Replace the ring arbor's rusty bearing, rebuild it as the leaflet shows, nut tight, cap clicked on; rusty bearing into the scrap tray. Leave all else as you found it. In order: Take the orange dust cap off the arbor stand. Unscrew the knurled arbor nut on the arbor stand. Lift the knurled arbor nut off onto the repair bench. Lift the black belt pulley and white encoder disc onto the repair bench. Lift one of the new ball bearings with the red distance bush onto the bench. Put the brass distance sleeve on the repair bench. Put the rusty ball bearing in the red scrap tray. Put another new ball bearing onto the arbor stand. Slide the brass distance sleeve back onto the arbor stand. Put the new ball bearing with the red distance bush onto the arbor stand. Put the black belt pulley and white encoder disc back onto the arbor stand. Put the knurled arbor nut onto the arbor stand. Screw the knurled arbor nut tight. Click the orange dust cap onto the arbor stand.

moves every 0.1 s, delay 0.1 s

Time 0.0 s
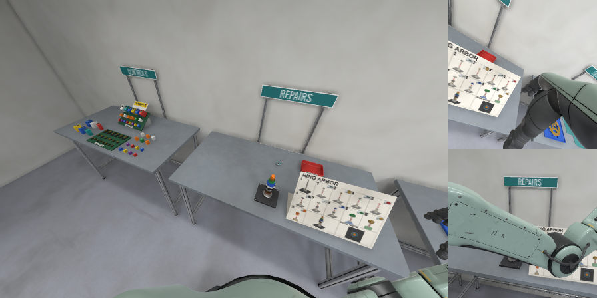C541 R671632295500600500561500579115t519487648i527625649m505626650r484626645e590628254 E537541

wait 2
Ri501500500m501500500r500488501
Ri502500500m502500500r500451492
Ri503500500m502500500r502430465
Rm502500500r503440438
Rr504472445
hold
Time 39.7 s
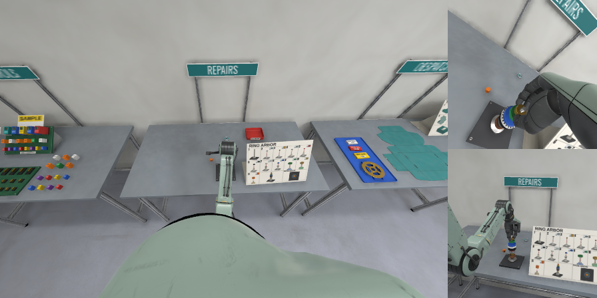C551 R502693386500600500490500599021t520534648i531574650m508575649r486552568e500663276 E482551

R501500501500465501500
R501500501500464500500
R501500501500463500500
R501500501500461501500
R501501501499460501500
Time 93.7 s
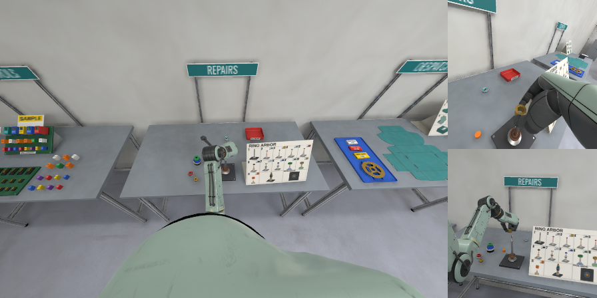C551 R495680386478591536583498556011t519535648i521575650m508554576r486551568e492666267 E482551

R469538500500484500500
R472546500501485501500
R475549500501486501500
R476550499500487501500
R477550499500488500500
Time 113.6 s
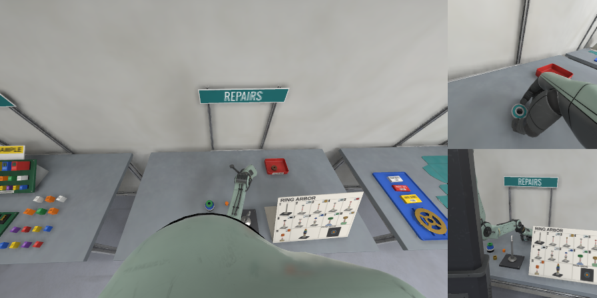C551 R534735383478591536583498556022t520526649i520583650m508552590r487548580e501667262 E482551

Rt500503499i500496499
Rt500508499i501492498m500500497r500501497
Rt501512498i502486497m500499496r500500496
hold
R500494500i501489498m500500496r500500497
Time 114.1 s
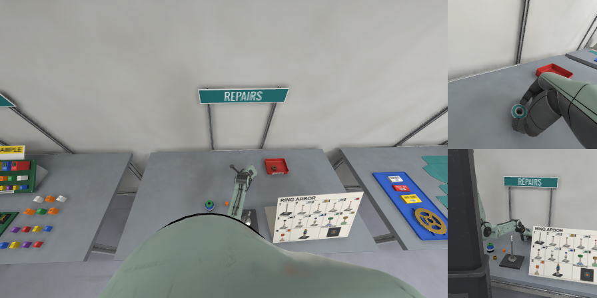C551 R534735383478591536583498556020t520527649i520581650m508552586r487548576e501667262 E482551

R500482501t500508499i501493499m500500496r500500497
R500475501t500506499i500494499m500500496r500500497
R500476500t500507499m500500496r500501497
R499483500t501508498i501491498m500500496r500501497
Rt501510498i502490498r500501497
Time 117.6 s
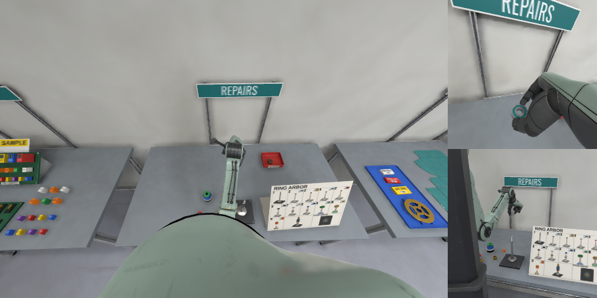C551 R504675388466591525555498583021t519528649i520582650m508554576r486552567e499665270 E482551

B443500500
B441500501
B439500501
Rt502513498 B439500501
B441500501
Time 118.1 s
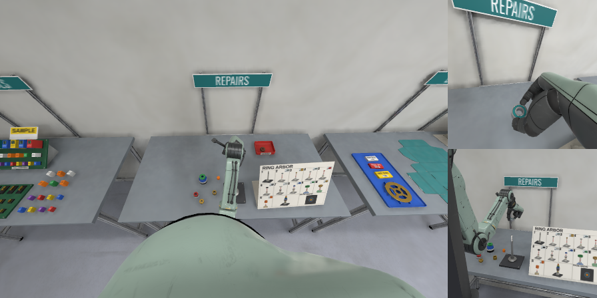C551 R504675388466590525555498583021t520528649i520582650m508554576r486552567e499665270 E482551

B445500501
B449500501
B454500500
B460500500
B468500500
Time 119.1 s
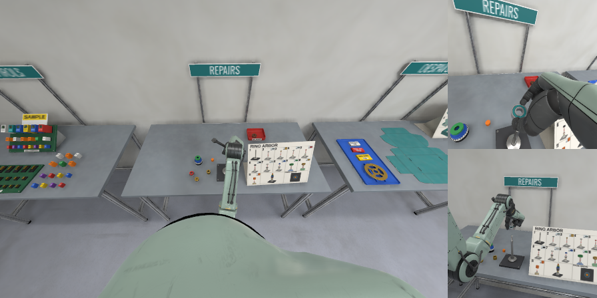C551 R504675388466590525555497583021t520528649i520581650m508554576r486552567e499665270 E482551

hold
hold
hold
hold
hold
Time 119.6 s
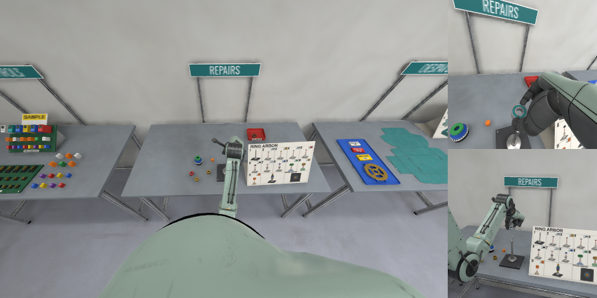C551 R504675388466590525555498583021t520528649i520581650m508554576r486552567e499665270 E482551

R502509496500501500500
R504517490
R503519491500501500500
R502514496
R500509499
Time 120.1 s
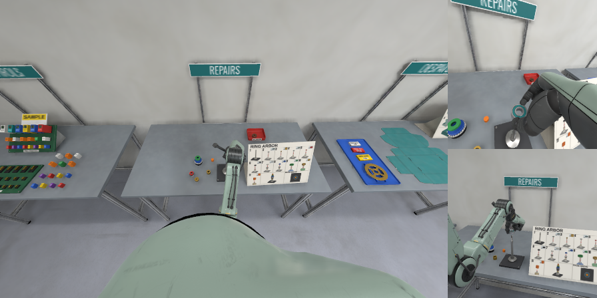C551 R505682385466591526556498583021t520528649i520581650m508554576r486552567e499666265 E482551

R500504501
hold
hold
R500499499
hold
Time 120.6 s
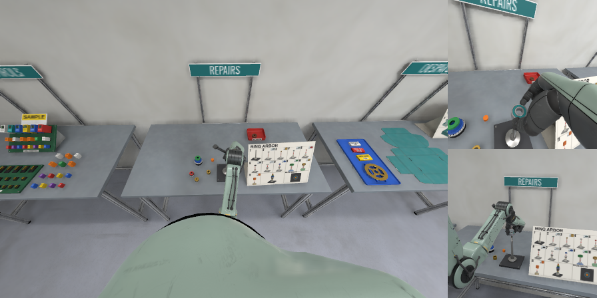C551 R505683385466591526556498583021t520528649i520581650m508554576r486552567e499666264 E482551

hold
hold
R500505500
R500512499
R500518499
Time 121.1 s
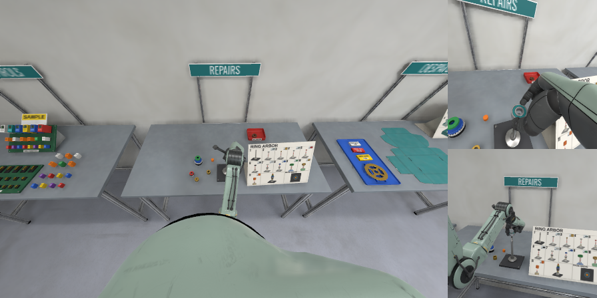C551 R505686385466591525556498583021t520528649i520581650m508554576r486552567e499667263 E482551

R500521500
R500525500
R500528500
R500534499
R500538499
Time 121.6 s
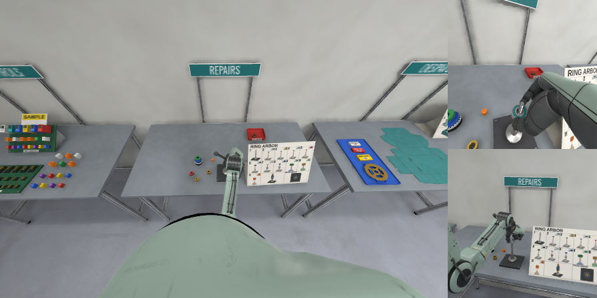C551 R505701385466591525556498583021t520528649i520581650m508554576r486552567e498667259 E482551

R500542500
R500542500
R500538499
R500531499
R500519500
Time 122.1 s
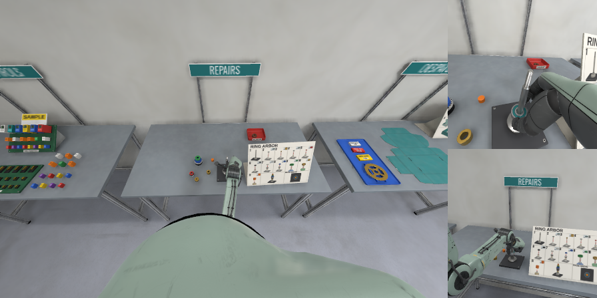C551 R505723385466591525556498583021t520528649i520582650m508554576r486552567e498668258 E482551

R500509500t501510498i502490498
R500503500t500503499i500497499
Rt500499500i500501500
hold
Rt500499500
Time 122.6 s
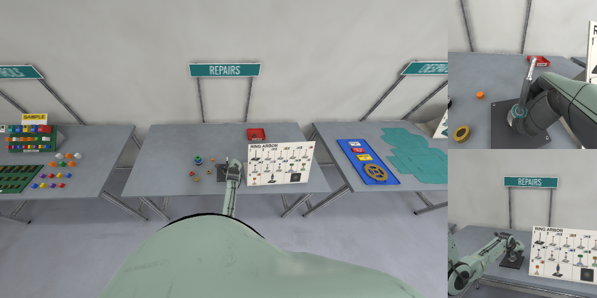C551 R505724385466591526556498583024t520526649i520584650m508554576r486552567e498668258 E482551

Rt500499500i500501500
Rt500497500i499503500
Rt500494500i499508500m500499504r500498504
Rm500499507r500497507
Rt500497500m500500507r500497509
Rm500500507r500499507
Rt500501500m500500507r500500505
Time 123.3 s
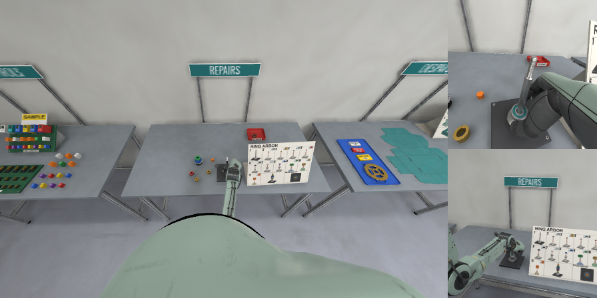C551 R505724385466591526556498583033t520520649i519591650m508553584r487548576e498668258 E482551

Rr500500503
Rr500500502
hold
hold
R500486500
R500472500
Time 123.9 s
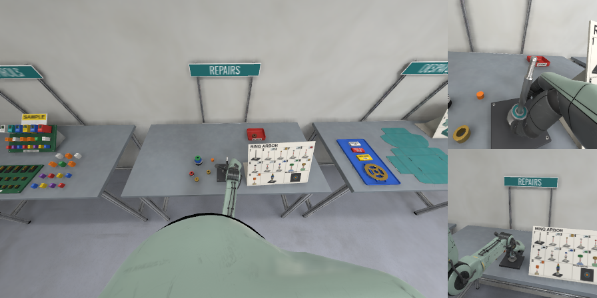C551 R505722385466591526556498583032t520521649i519592650m508553589r487549579e498668258 E482551

R500462500
R500458500
R500456500
R500456500
R500455501
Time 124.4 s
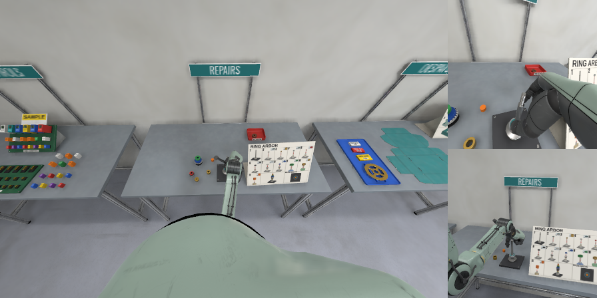C551 R505699385466591526557497582032t520521649i519592650m508553589r487549579e498667259 E482551

R499456501
R497458500
R493461500t499502500i500497500
R479474501499499500500t500503499i501495499
R466491501499498500500t500508499i501491499m500500498r500500498
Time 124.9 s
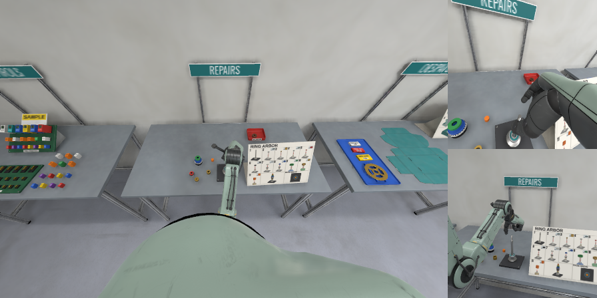C551 R501679385466591526556497583029t520523649i519589650m508553589r487549579e498666265 E482551

R461512500500498500500t500501500i500498500m500500501r500500501
R463529500500498500500i500502500r500500501
R470540499
R477545499500499501500
R481548500
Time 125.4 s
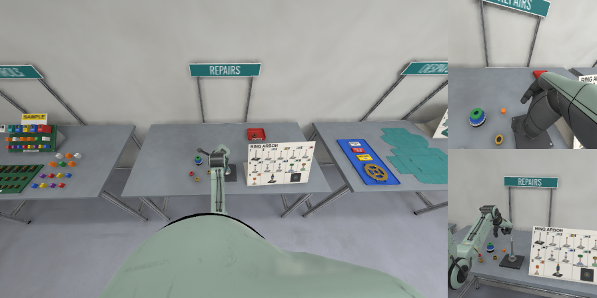C551 R483694385466591524554498584027t520524649i520588650m508553590r486549580e494667260 E482551

R483549500501499500500
R484547499501499500500
R485544499
R488540499
R491535500
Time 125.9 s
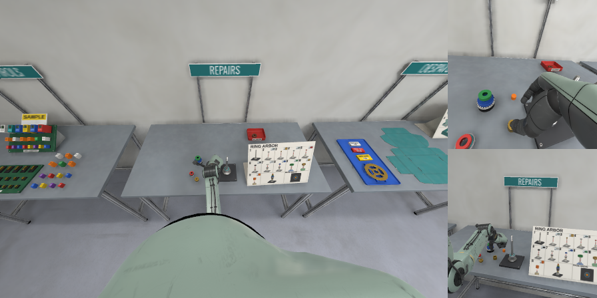C551 R474721384465591524553498585028t520524649i520589650m508553590r486549580e493668258 E482551

R495528500500499500500
R498520500
R499511500
hold
R500501500
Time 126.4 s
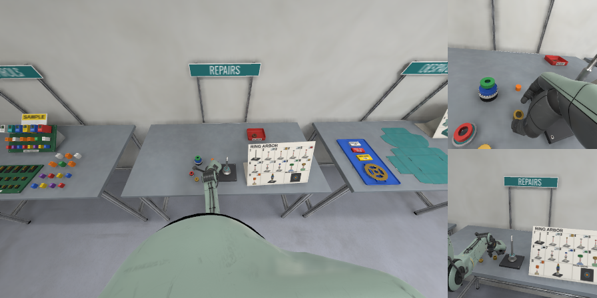C551 R473729384465591523552498585028t520524649i520589650m508553590r486549580e493667259 E482551

hold
hold
hold
R500510499t500502500i500498500
R499519499t500504500m500500499r500500499
R499516499t500501500i499500500m499500500r500499500
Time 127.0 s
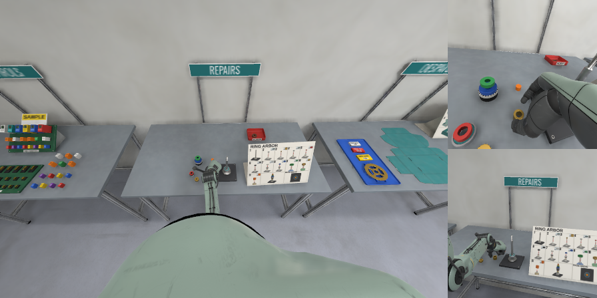C551 R473733384465591523552498585025t520526649i520587650m508553590r486549580e493667259 E482551

R500508500t500501500i499500500r500499500
R500503500t500505499i500495499m500500499r500500499
Rt500499500i500499500m501500500r500501500
Rt500502500i500498500
Rt500497501i500501501m500500501r500500501
Rt500501500
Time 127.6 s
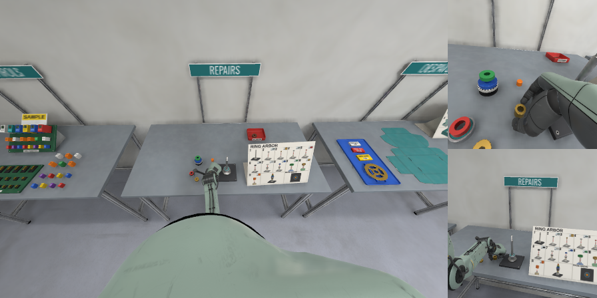C551 R472735384465591523552498585023t520527649i520586650m508552590r487548580e492667260 E482551

Rt500504500i500497500
Rt500506500i500495500
Ri500494500
Rt500504500i501495500
Rt500504500i501494500
Rt500504500i501495500
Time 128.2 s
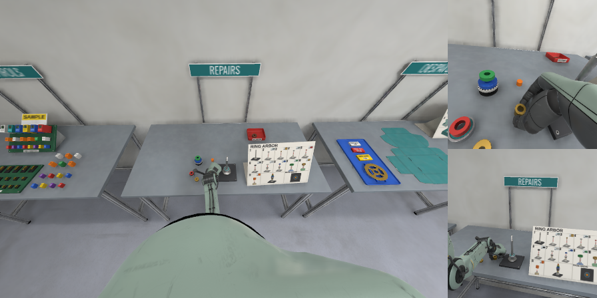C551 R472735384465591523552498585013t520534649i521579650m508552590r486548580e492667260 E482551

Rt500504500i500498500
Rt500503499i500496499r500500499
Rt500507498i501492498m500500497r500500497
Rt501512496i502487496m500499496r500500496
hold
R500498500t501513497i502487497m500500496r500500496
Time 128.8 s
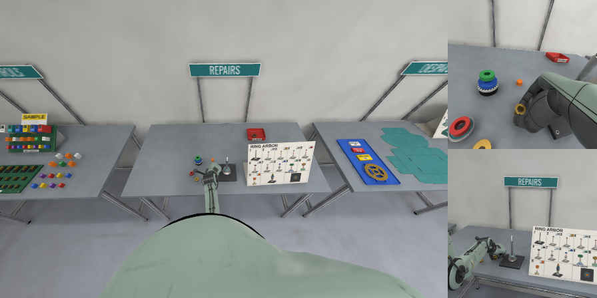C551 R472735384465591523552498585009t520536648i521576650m508552586r487548576e492667260 E482551

R500486500t501513497m500500496
R501473500m500500496r500500497
R503461500m500500496r500501497
R507455500500501500500
R511453501t502513497i501487496m500500496r500501497
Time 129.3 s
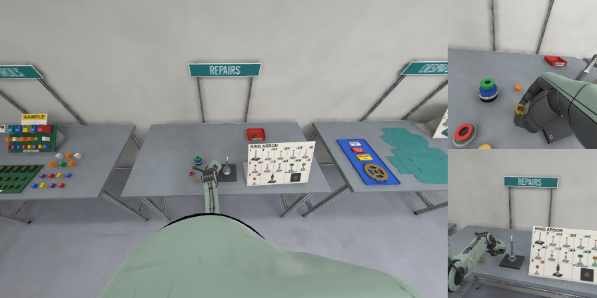C551 R473722384465591524552498585009t519536649i521577650m508552581r487549572e493668257 E482551

R515453501
R517452501m500501497r500501497
R518452501500501500500
R519452501
R522454501m500501499r500501499
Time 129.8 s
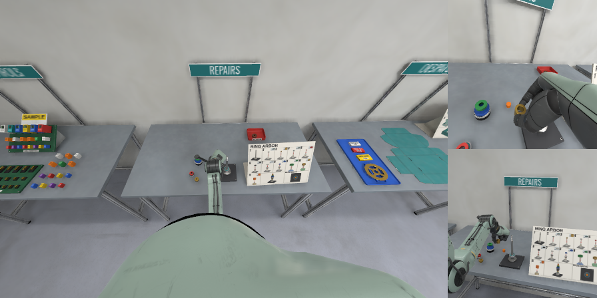C551 R483694384466591525554497584010t519536649i521576650m508553576r486550568e494667259 E482551

R527457501499501500500
R533464501
R538478501500501500500
R539495501500502500500
R527507501
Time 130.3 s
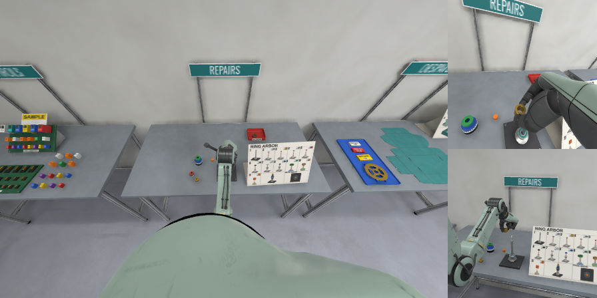C551 R499679384466591525555498583010t519536649i521576650m508554576r486551567e498666265 E482551

R513512500
R504509500
R501503500
hold
hold
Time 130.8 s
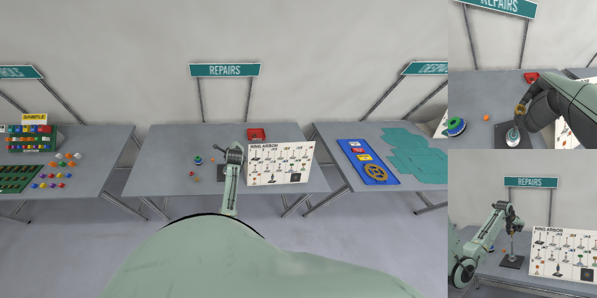C551 R505683385466591525556498583010t519536649i521576650m508554576r486551567e499666264 E482551

R500500500
hold
hold
hold
R500505500
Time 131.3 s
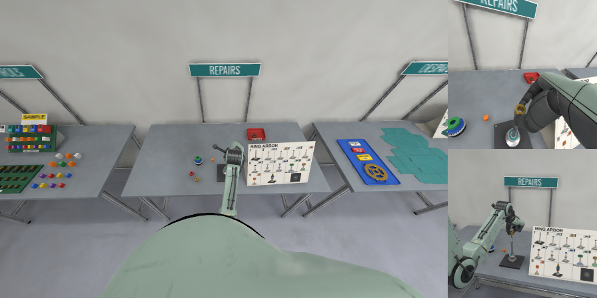C551 R505683385466591525556498583010t519536649i521576650m508554576r486551567e499666264 E482551

R500511500
R500516500
R500520499t503513496
R500524499
R500526500
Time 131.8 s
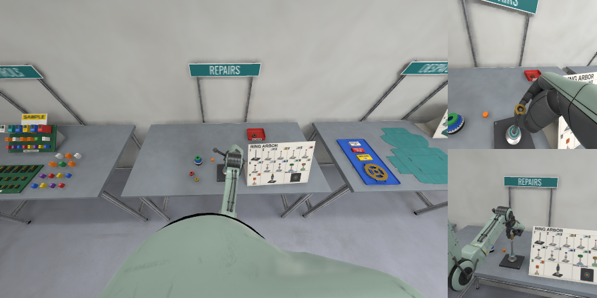C551 R505692385466591525556498583010t520536649i521576650m508554576r486551567e498667261 E482551

R500530500
R500535500
R500539500
R500540500
R500535499
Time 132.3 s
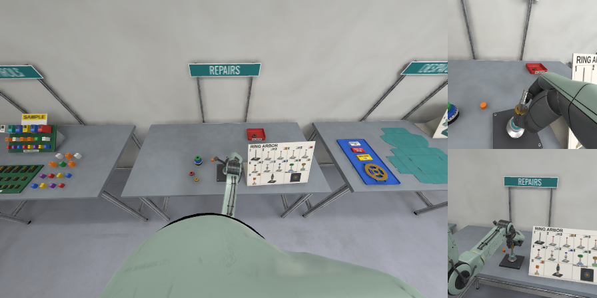C551 R505712385466591525556498583010t520536648i521576650m508554576r486551567e498668258 E482551

R500528499
R500518500
R500508500t501510498i501491498
R500502500t500503499i500497499
Rt500499500i500501500
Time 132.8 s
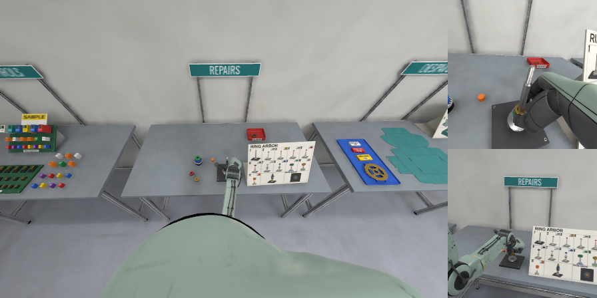C551 R505721385466591525556498583012t520535649i521577650m508554576r486551567e498668258 E482551

hold
Rt500499500i500501500
hold
Rt500497500i499503500
Rt500493500i499507500m500499503r500499503
Rm500500505r500497507
Rt500496500m500500508r500498509
Rm500500507r500498507
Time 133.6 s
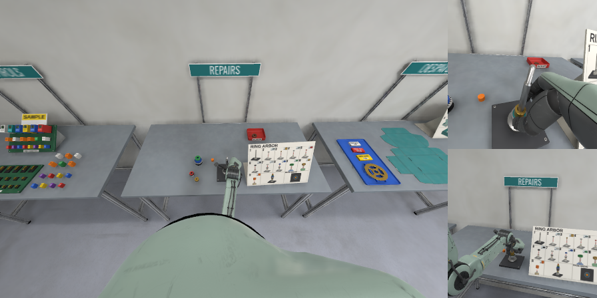C551 R505721385466591525556498583023t520527649i520585650m508554579r487549572e498668258 E482551

Rr500500505
Rm499500503r500500503
Rm499500503r500500502
hold
Rm500500502
Rm500500502
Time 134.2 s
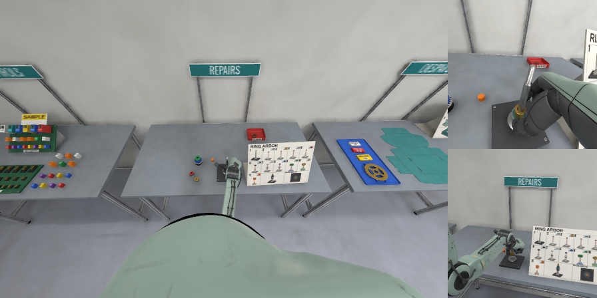C551 R505721385466591525556498583024t519527649i520586650m508553588r487548579e498668258 E482551

R500497500t500499500i500501500
R500485500t500495500i500504500m500500502
R500471500t500492500i500508499
R500460500t500492500
R499455500i500505500
R499453500
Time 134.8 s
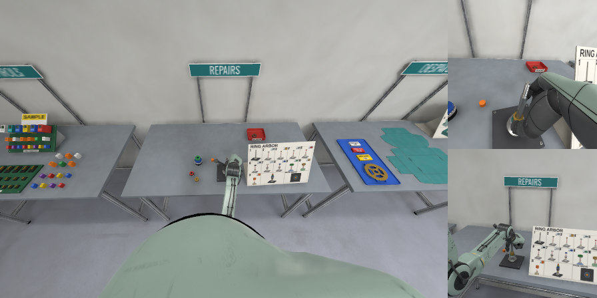C551 R505707385467591526556497583035t519519649i520593650m508553590r487548579e498668258 E482551

R500452501
R500454501
R498459500
R489473500499498501500
R479491500500495501500
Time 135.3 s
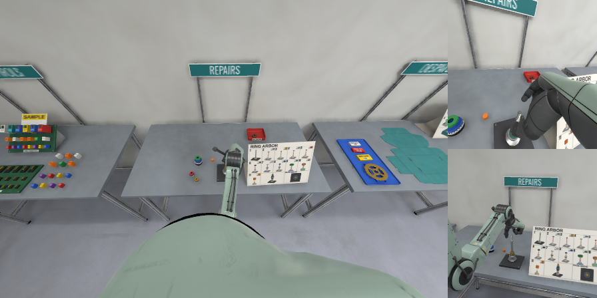C551 R503682385466591525556498583037t519518649i520595650m508553590r487548579e498666264 E482551

R467511499500493500500
R458524498500492500500
R455530498500491500500
R456532498500491500500
R456533498500491501500
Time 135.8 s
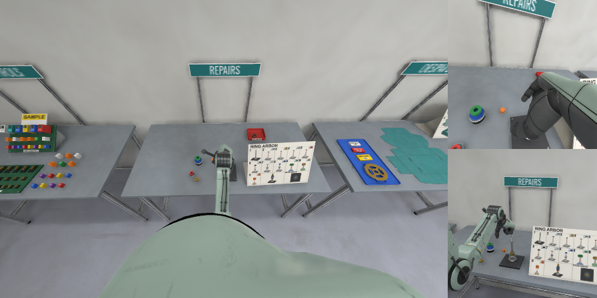C551 R484692384464591520544498590037t519518649i520595650m508553590r487548579e495667260 E482551

R456533498500491501500
R456533498500491501500
R456533498501491501500
R457532498501492501500
R459531498500493500500
